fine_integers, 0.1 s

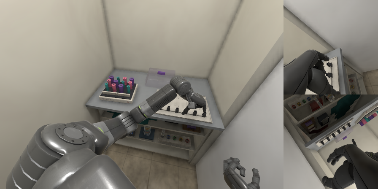R 433 -113 161, 99 -13 0, 12 90 -42, 37, tips 15 20 124, 23 73 126, 7 73 125, -10 40 66, -21 39 60. L 561 147 162, 10 -1 -100, -75 66 -8, 72, tips 15 12 123, 15 -105 124, 6 -44 74, -10 -40 66, -22 -39 59. Base. Head 44 41. Camera 52 59 657, 55 52 -65, 69 -72 0
43341,-11251,16134,-2375,15717,-4368,3726,1520,2042,12448,2332,7282,12577,663,7254,12476,-1028,4029,6566,-2121,3937,5955,56083,14696,16239,-12671,27799,-784,7195,1526,1250,12293,1549,-10528,12388,637,-4364,7410,-984,-4024,6575,-2170,-3936,5948,0,0,0,7621,7108

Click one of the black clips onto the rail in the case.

43360,-11232,16128,-2377,15716,-4370,3771,1530,2012,12442,2325,7354,12577,667,7270,12481,-1039,4037,6524,-2157,3934,5904,56097,15252,16089,-13132,27534,-738,7122,1537,1187,12283,1547,-10384,12437,639,-4363,7399,-986,-4020,6496,-2149,-3939,5955,13,8,0,7633,7103
